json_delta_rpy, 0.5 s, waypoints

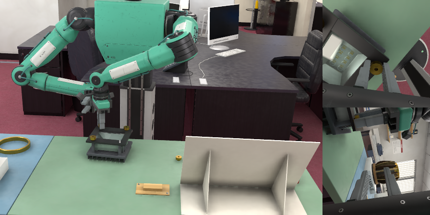R 301 -172 125, 100 0 0, 0 0 100, 30. L 420 -62 99, 0 0 -100, -87 -50 0, 23. Base. Camera 2004 375 805, -93 -11 -35, -13 99 4

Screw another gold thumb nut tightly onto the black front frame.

{"right": {"position": {"x": 0.0, "y": 1.3, "z": 0.1}}, "left": {"position": {"x": 0.0, "y": 1.9, "z": -0.7}, "rotation": {"roll": 0.3, "pitch": 0.0, "yaw": 18.6}, "grip": 0.35}, "base": {"forward": 0.3, "left": -0.2, "turn_left": 0.0}}
